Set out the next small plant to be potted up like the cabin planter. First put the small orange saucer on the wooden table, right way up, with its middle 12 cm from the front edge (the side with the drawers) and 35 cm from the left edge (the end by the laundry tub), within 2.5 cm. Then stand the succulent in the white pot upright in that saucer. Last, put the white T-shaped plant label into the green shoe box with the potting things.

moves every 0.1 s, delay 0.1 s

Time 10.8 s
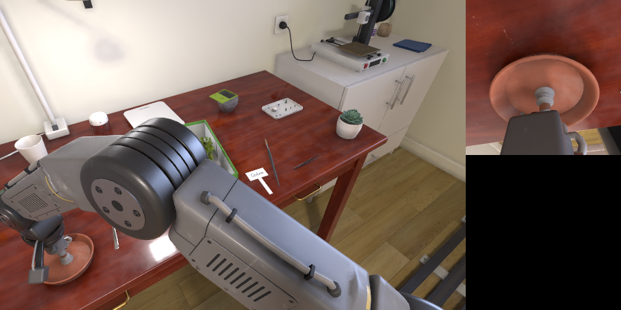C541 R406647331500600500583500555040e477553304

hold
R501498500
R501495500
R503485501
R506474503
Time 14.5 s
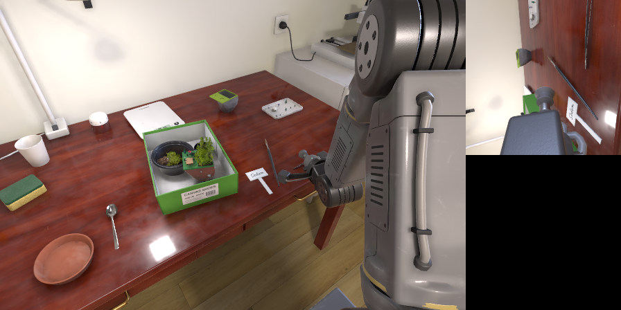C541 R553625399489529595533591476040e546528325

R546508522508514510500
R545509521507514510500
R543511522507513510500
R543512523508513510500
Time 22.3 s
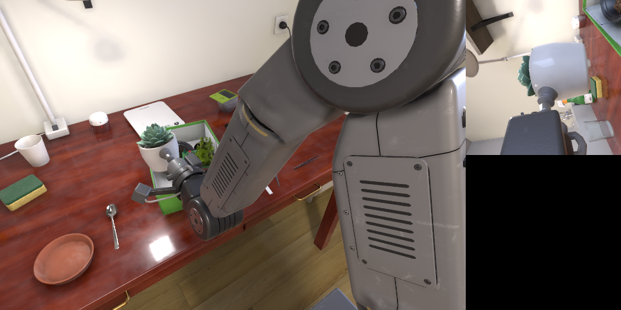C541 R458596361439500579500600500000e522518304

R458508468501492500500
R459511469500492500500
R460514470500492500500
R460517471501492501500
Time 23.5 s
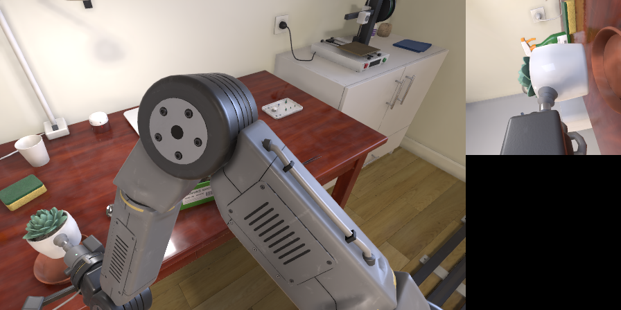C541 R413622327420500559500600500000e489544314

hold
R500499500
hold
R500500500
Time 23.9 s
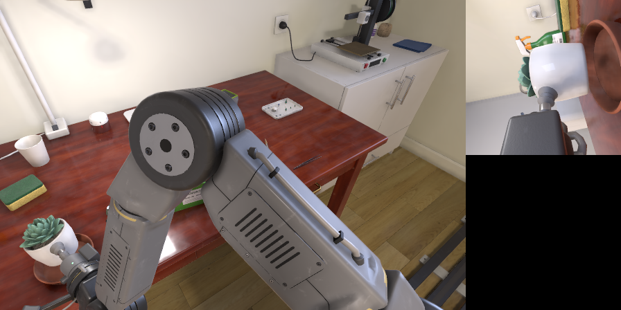C541 R411625326419500559500600500000e487547314

R500506499
R500512499
R501514498
R503512498
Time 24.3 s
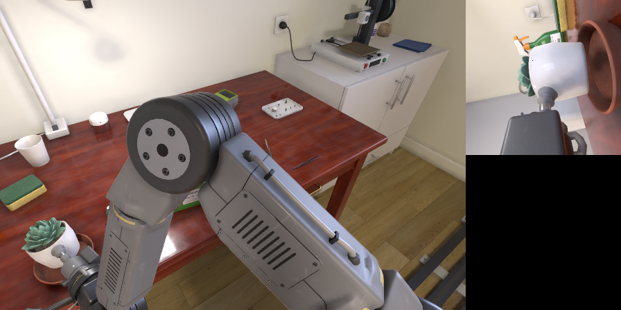C541 R411629326419500559500600500000e485551314

R504511497
R505510497
R504510497
R503509498
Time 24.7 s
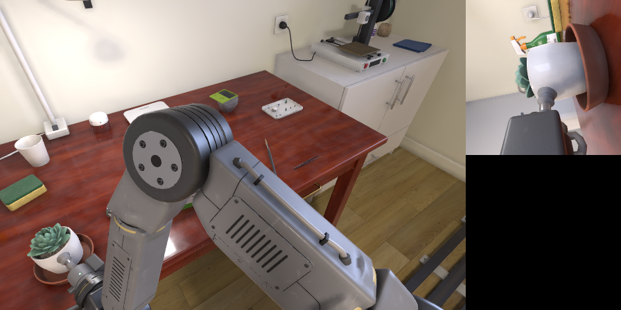C541 R413633324419499559500600501000e483554315

R502506499
hold
R499501500500500500500
hold
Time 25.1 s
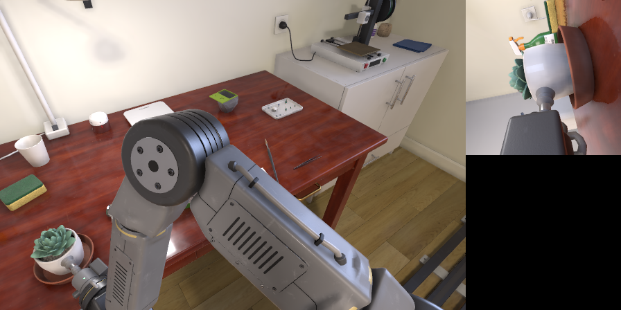C541 R414635324419499559499600501000e482556315

R499501500499500499530
hold
R500500500500500500500
hold
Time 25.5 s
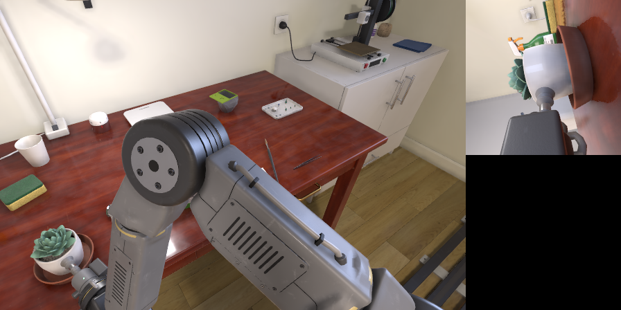C541 R414635324420500560500600500000e482555315

hold
hold
R500500500
R501500499
R504499497
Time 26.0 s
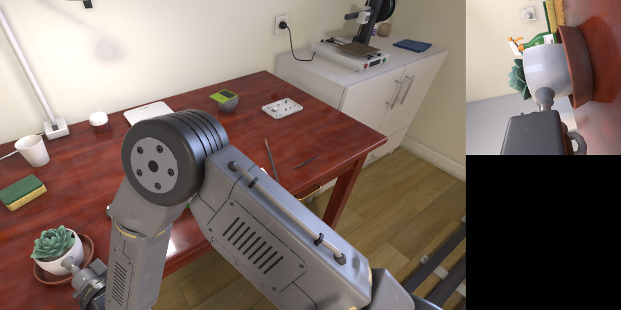C541 R414635324420500559500600500040e482555315

R512496491
R520491487499501499500
R528483491496504494500
R534475499493508489500
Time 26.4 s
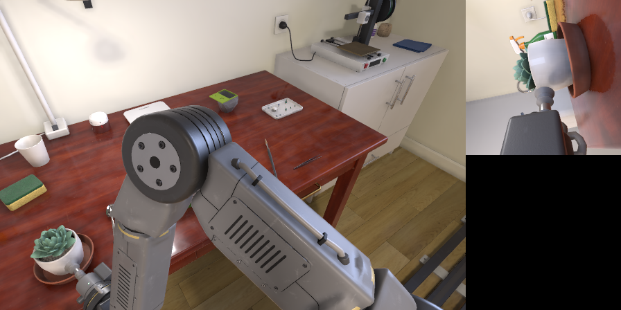C541 R420632320420502560502600498040e486549314

R536471510491509487500e541446486
R535471521490509487500e549444481
R537475528489509487500e553450479
R539481531488508487500
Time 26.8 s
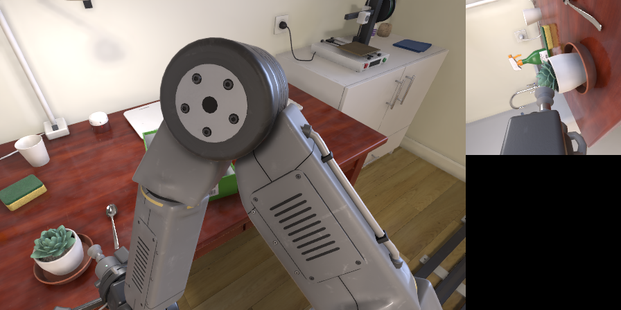C541 R436620326431525568520597484040e506526307

R541488532487507487500
R541493533487506487500
R541497535487505488500
R542500536486503488500
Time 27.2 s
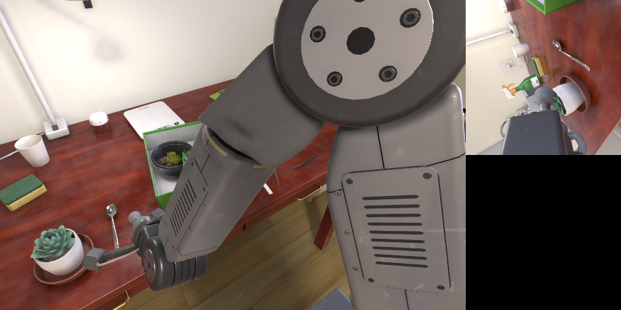C541 R454615341446550567535586464040e525514297

R542502536485501488500
R542502535486500488500
R542502535486499488500
R543502536486497489500
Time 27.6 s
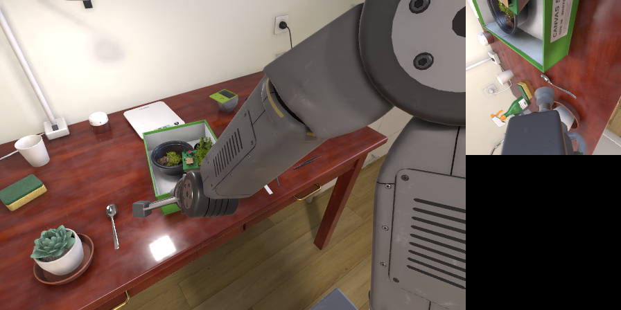C541 R472616357458572556549570447040e533511293

R542502535486495489500
R543502535486494488500
R541502534487492488500
R540503533487491488500
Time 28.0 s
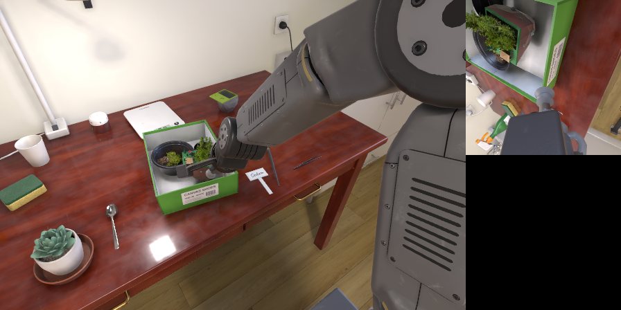C541 R490616373468588536564548440040e537514301

R538507532488490488500
R535511531489490488500
R533518530490490488500
R529524528490489488500
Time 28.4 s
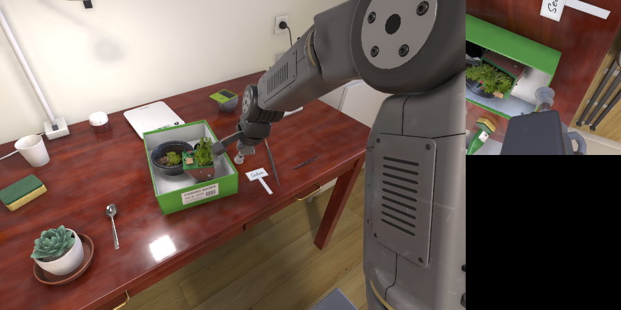C541 R504619386479596518578528443040e538518311

R523531525491488488500
R517535521492489488500
R512534516495492491500
R507529512497496495500
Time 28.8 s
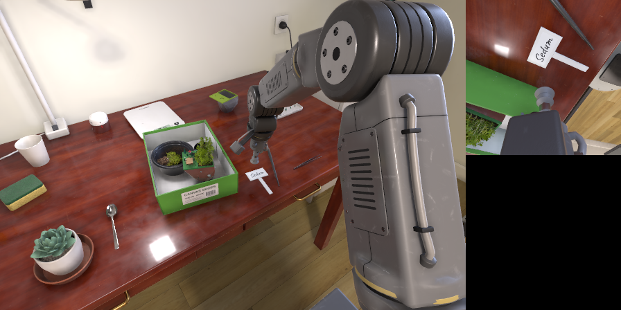C541 R516634398497600501590503457040e535534330

R504516506
R501505502
R500500500501500500500
hold
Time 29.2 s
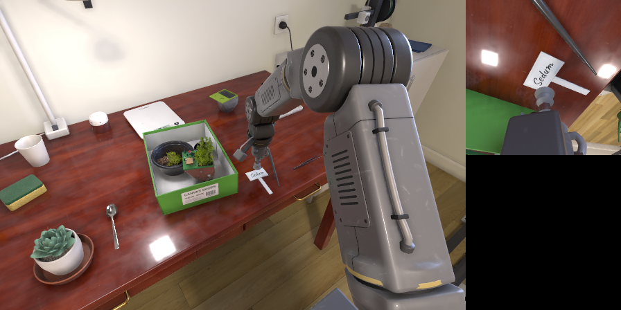C541 R517640400500600500591500459040e534537333

R500501500500500500460
R500508502
R500516504
R500517503
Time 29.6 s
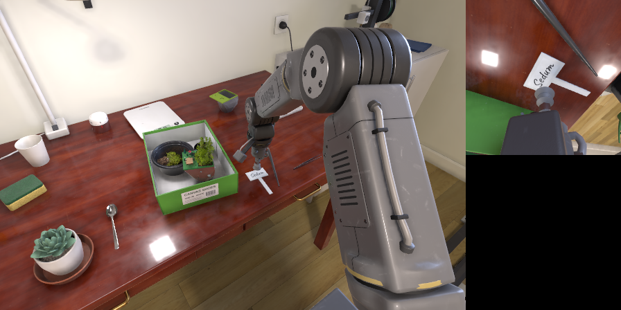C541 R517642401500600500591500459040e534539335

R501513501
R500510500
R500508500
R500505500
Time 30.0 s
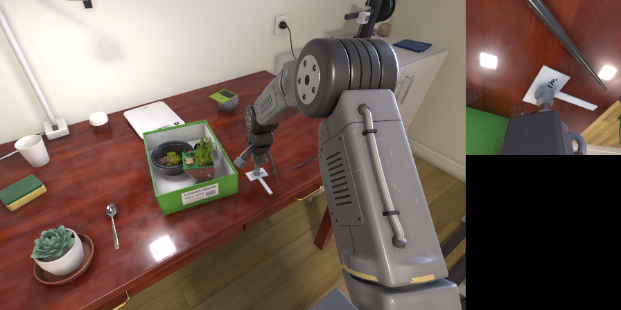C541 R517648401500600500591500459000e533542337

R500501500
R500494500
R500488500
R500477501
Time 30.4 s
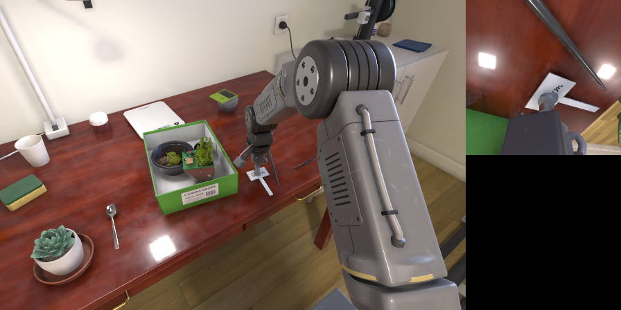C541 R517646401501600498591499459000e533540336

R499467501
R499459500
R500456500e507480483
R500459500
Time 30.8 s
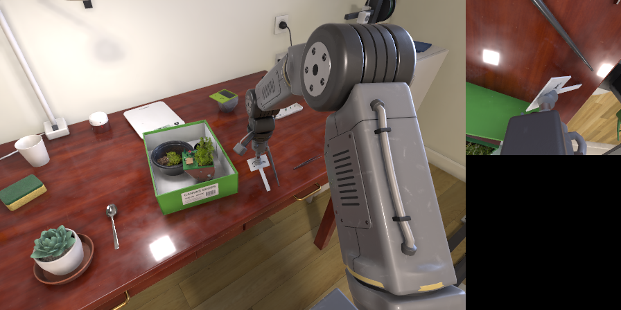C541 R517631401500600500591500459000e535532330

R501467500
R500481500
hold
hold
